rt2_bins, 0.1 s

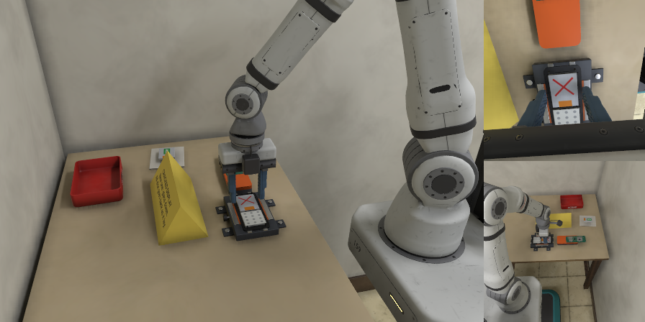R 385 -158 44, 0 0 -100, -100 0 0, 51. Base. Camera 556 569 558, -19 -85 -50, -98 22 -1

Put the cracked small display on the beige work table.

0 128 128 126 128 128 128 136 128 128 128
